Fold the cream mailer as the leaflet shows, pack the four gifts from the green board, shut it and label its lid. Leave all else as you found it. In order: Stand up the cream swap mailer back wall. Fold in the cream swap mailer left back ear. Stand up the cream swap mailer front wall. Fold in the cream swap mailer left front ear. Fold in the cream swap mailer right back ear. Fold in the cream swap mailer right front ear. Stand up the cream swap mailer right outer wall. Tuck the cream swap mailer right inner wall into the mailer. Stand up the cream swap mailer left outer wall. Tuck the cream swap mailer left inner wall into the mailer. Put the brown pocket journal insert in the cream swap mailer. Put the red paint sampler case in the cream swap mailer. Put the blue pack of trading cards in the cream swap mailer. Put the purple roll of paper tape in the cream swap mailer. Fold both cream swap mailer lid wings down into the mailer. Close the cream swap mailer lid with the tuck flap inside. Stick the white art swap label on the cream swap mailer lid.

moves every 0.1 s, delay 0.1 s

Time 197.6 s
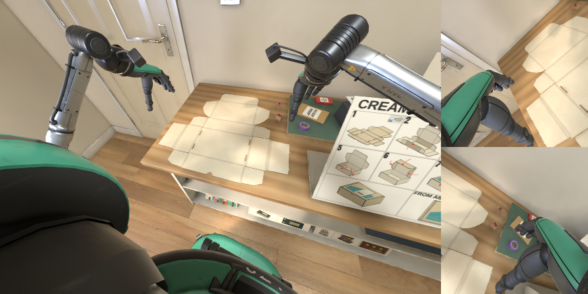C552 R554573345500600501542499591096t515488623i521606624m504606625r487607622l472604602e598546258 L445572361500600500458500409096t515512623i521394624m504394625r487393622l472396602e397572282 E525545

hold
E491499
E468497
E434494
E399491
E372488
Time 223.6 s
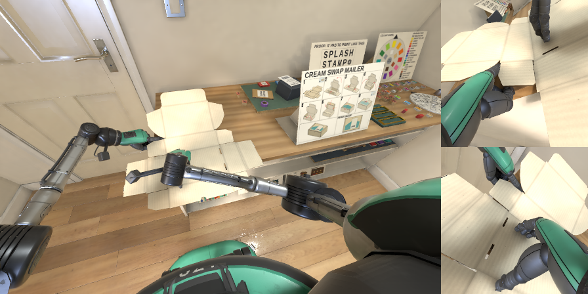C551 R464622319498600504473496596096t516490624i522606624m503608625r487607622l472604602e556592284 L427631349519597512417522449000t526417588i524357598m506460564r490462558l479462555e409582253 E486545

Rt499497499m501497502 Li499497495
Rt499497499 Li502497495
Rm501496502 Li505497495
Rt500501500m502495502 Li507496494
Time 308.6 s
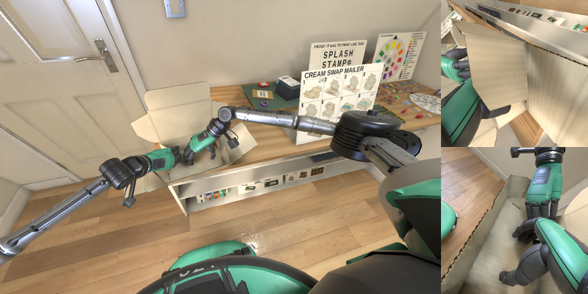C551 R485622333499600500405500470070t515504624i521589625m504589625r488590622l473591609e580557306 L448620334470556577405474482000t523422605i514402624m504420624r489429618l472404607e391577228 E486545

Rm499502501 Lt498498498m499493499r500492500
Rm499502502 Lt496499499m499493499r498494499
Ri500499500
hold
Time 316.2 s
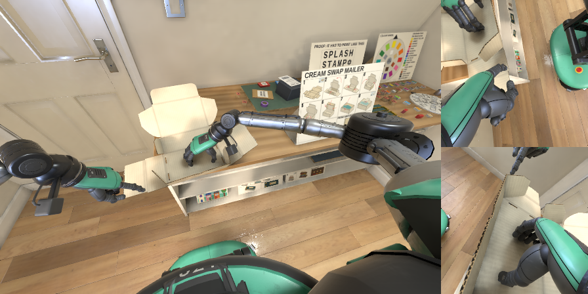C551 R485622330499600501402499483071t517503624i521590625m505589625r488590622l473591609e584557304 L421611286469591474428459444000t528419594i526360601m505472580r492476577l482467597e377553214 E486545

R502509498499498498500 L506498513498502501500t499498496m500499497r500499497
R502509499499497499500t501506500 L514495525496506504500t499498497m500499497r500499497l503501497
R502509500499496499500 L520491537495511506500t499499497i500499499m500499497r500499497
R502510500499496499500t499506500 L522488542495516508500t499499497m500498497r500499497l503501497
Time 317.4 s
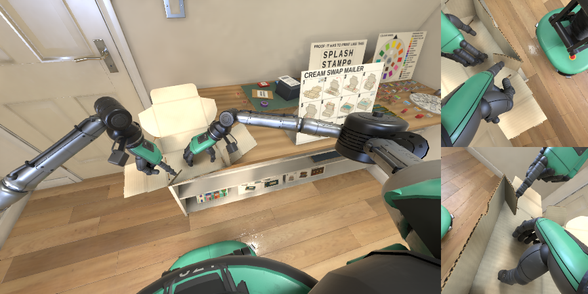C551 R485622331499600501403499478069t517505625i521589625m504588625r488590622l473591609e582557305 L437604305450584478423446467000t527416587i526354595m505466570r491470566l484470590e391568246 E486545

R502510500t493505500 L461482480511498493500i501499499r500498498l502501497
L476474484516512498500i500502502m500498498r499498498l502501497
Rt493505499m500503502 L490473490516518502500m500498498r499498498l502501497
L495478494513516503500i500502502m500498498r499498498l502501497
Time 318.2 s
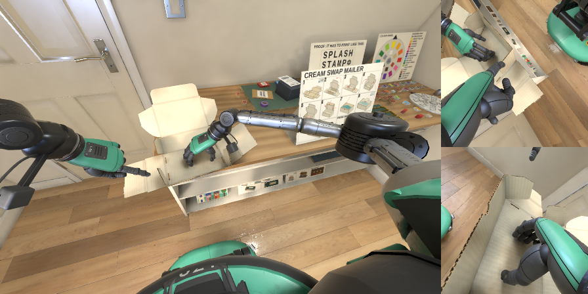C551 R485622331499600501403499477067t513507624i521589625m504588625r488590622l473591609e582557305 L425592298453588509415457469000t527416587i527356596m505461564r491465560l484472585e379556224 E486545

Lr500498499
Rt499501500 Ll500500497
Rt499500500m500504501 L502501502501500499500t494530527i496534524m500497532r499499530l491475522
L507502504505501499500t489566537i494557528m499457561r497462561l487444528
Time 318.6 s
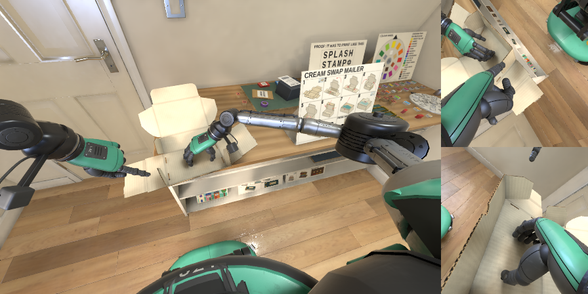C551 R485622331499600501403499477067t513507624i521589625m504588625r488590622l473591609e582557305 L426592298453588510415458469000t526420592i526361603m505462569r491465563l482470587e378556224 E486545

Rt500499500m500505501 L513504506510502499500t489570533i495542522m499447556r496448558l490439522
L518505509515503499500t493554515i497522507m499450530r498444533l495454503
Rt501498501 L522506510518504498500t497532502m500480504l501483497
L524507511519505497500t499517500m500491501r500487500l501492497
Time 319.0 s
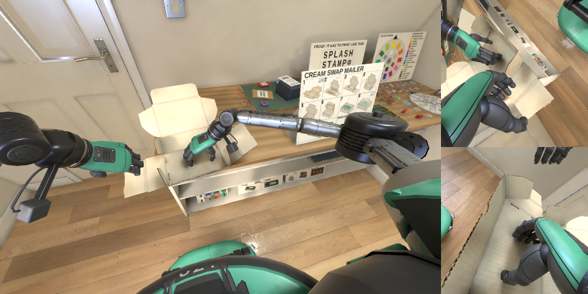C551 R485622331499600501403499477067t513507624i521589625m504588625r488590622l473591609e582557305 L432594301455585528413465465068t516491625i521405625m504410625r487410622l471408608e378557221 E486545

R502510499499500499500m500506502 L526507511519505497500
Rt501497500 L526508512520505498500
Rt502497500 L526508512520505498500r500499500
Rt502496500m499507501 L526508511520505498500
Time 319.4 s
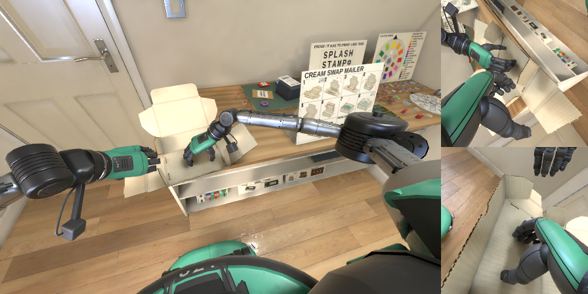C551 R485622331499600501403500477067t513506625i521589625m504588625r488590622l473591609e582557305 L443597307460575552410478463079t515500625i521406625m504406626r487405621l472404607e380561217 E486545

L524512511519505498500
Rt503495500m499508501 L520521511516504498500
L513529511511503498500
L507532509
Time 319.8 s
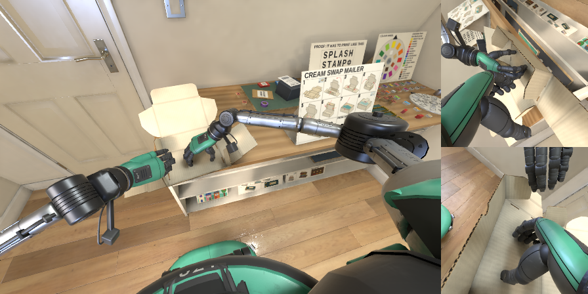C551 R485622331499600501403500477067t513506625i521589625m504588625r488590622l473591609e582557305 L451603312465563569407489464079t515500625i521406625m504405626r487405621l472404607e384569214 E486545

Rt504494499m499509501 L501531508
L499526508
Rt505494499 L497520510
Rt504496500m499510501 L497515512e503504506
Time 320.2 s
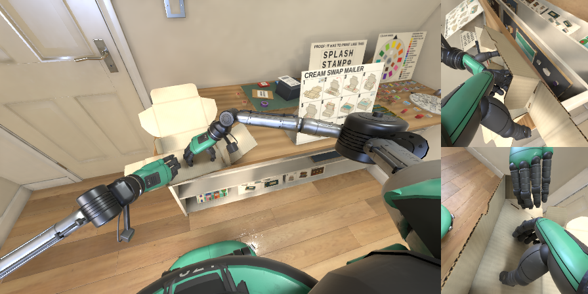C551 R485622331499600501403499477070t515503624i521589625m504588625r488590622l473591609e582557305 L451614315466562570407489464079t515500625i521406625m504406626r487405621l472404607e387574214 E486545

L496511514
L496508516
L496507516
L497505516500500500500
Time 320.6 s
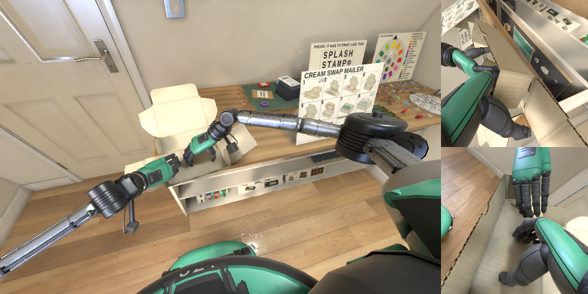C551 R485622331499600501403499477071t516503624i521589625m504589625r488590622l473591609e582558305 L450617321466562570407489464079t515500625i521406625m504406626r487405621l472404607e388575218 E486545

Rt503498500 L497504515
Rm499509502 L497504514
Rt502498500 L497504513
L498504513
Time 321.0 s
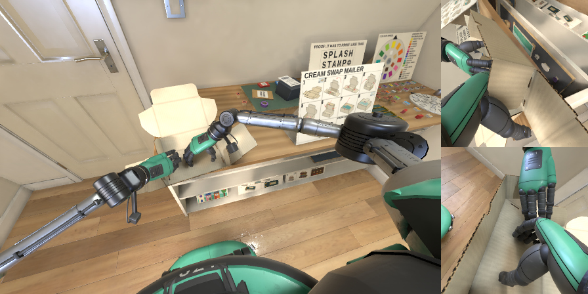C551 R485622331499600501403499477071t516503624i521589625m504589625r488590622l473591609e582558305 L449619326466562570407489464079t515500625i521406625m504406626r487405621l472404607e389577221 E486545

Rt502499500 L498505512
L497506512
L498506510
L498507509t500500499
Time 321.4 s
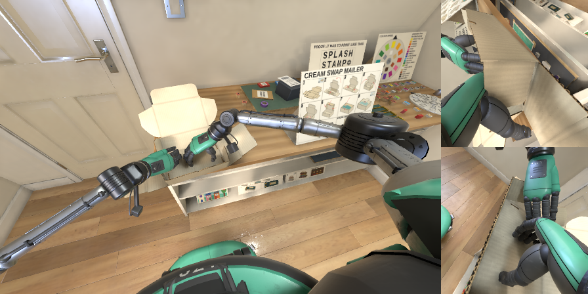C551 R485622331498600501403499477071t516503624i521589625m504589625r488590622l473591609e582558305 L448620331466563570407489464079t515500625i521406625m504406626r487405621l472404607e390577224 E486545

L499508508501500501500
L499509506502500501500
Rt502500501 L499510503502500501500t499501500
L498510502i503498500
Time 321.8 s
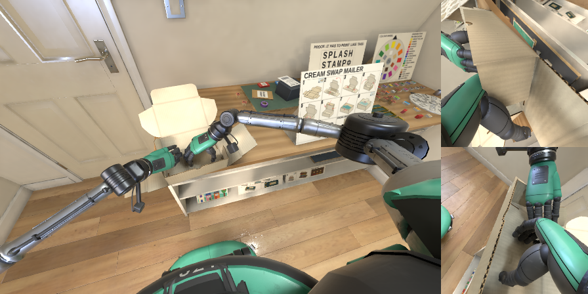C551 R485622331498600501403499477071t515503624i521589625m504590625r488590622l473591609e582558305 L448621333467562571407490465079t515501624i519407625m504406626r487405621l472404607e391578226 E486545

Rt502500501
hold
Rm500509501
R501509500 Lt500499500i504497500
R500496500t502500500
R500479500 Li505496500
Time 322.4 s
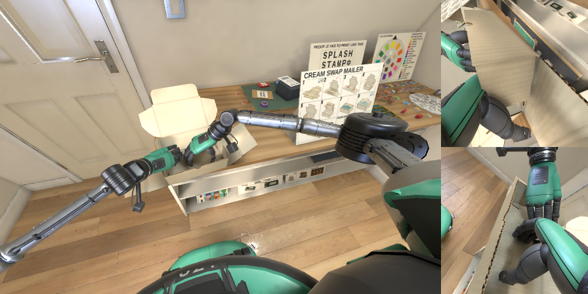C551 R485622331499600501403499477070t515504625i521589625m504590626r488590622l473591609e582557305 L448621333467562571407491465080t515501624i519407625m504406626r487405621l472404607e391578226 E486545

R505461505500502499500t499500499m500503500e509481503
R514452511500503499500m500494499e515475501 Li506496501
R527456518499506500500m500492499 Lt501500501
R537462525499508500500t499500500 Li507496500
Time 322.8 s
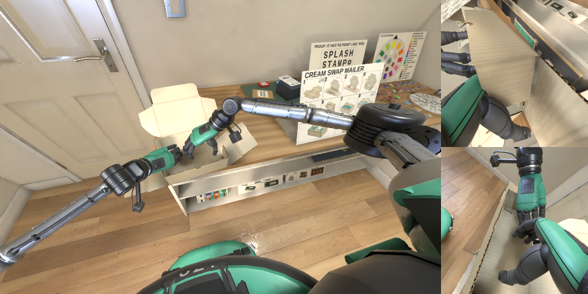C551 R491605334500600501402500481072t516504624i521589625m504593626r488590622l473591609e588549305 L448621333467562572407492465080t515501624i519407626m504406626r487405621l472404607e391578225 E486545

R543467529499510500500
R542468529500510500500 Lt500497500i503496499r500504500l500503501
R536473525500508500500m500499500 Lt500491500i501499500m500502499
R529479520499506499500 Lt500486501i501503501m500503500
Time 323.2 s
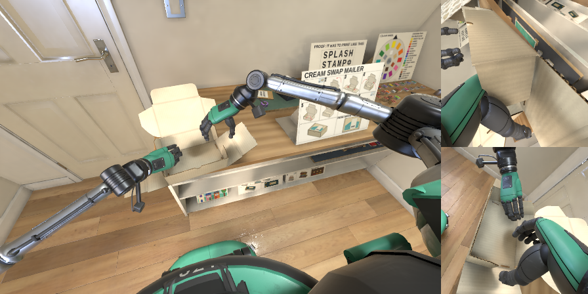C551 R507592345499600501400499494070t515504624i521589625m504590626r488590622l473591609e598544299 L448621333467561572407492465076t515498625i519407626m504406626r487408621l472406607e391578225 E486545

R517488512499504499500 Ll500501501
Lt500494500i502503500m500503500r500502500l500502501
Lt500501500i502501500r500503500l500503501
Lt500504499i503500500m500501500
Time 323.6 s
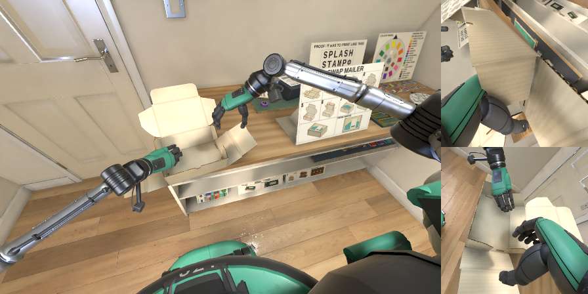C551 R512589347500600500400500498070t515504624i521589625m504590626r488590622l473591609e600543298 L448621333467562571407491465064t515488625i518409626m504410625r487410621l472409608e391578225 E486545

Lt500505499i503500500r500502500l500502501
Lt500504499i503499500m500499500
Lt500503500
R499502501 Lt500503500
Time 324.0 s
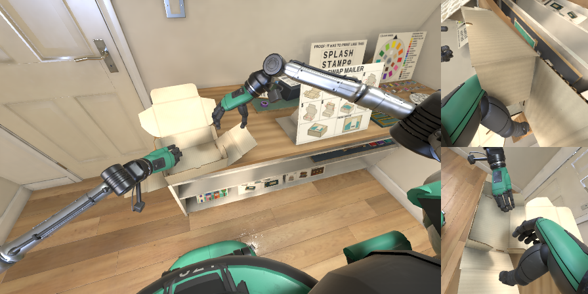C551 R512589347500600500400500498070t515504624i521589625m504590626r488590622l473591609e600543298 L448621333467562571407491465070t515493625i518408626m504409625r487412621l472410609e391578225 E486545

hold
Li503499500
Lt500501500
hold
hold
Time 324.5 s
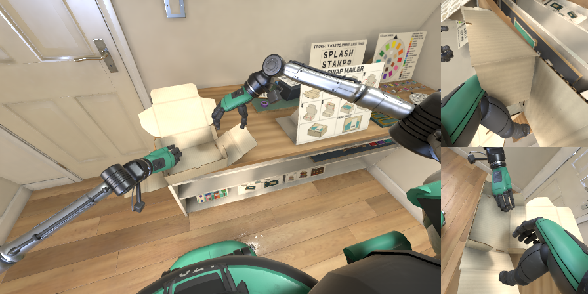C551 R511589347500600500400500498070t515504624i521589625m504590626r488590622l473591609e600543298 L448621333467562571407491465073t515496625i518407625m504409625r487412621l472411609e391578225 E486545

Rt500513500i499498501m500489500r500488500l496502499
Rt499524501i501513498m499492502r498490501l497490503
Rt499526499m500487498r497487499l498488503
Rt501529494i503513498m501487497r498487498l498488503
Rt504530490i502513497m501487497r500487498l499488502
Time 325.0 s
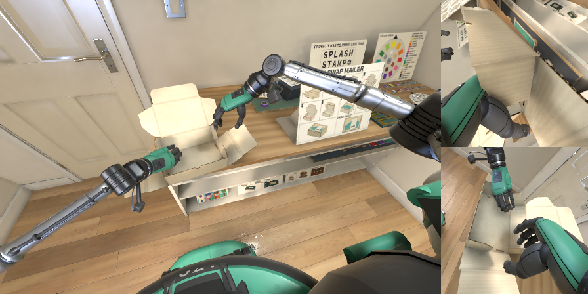C551 R511589347500600500400500498037t515536622i523603624m504573624r485573621l469578612e600543298 L448621333467562571407491465073t515496625i518407625m504409625r487412621l472411609e391578225 E486545

Rt505529487i502513496m501488496r501488497l500488501
Rt506526484i501513495m501488495r502488496l502488500
Rt506523481i501512494m500489495r502489496l503489500 Lt500501500
Rt505520481i501511494m500489494r502489495l504489499
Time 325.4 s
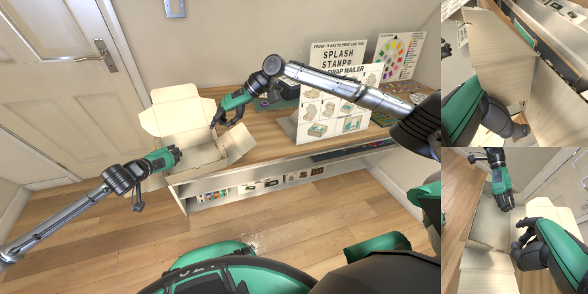C551 R511589347500600500400500498009t521565606i524617619m505560619r487560617l471565613e600543298 L448621333467562571407491465073t515496625i518407625m504409625r487412621l472411609e391578225 E486545

Rt504515485i501510494m500490494r501489495l504489498
Rt503512488i501509494m500490493r501490494l504489498
Rt502508493i501508494m500491493r501490494l504490497
Rt501505497i501507495m500491493r502491493l504490496
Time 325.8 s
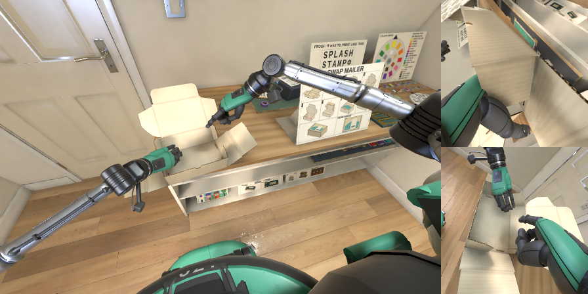C551 R511589347500600500400500498000t526582590i525629611m504548611r488547610l476552611e600543298 L448621333467562571407491465074t515497625i518407625m504409625r487412621l472411609e391578225 E486545

R503505507500502500500t500502498i501507494m501492492r502491493l503491497 L498509499
R509512516500505501500t503500499i500506495m501492492r502492492l505494497e501500499 L498510499
R517521526500508502500t504499500i500504496m500493492r503492492l507497498
R522528534500510502500t505498501i500504496m500493491r501493492l506501499
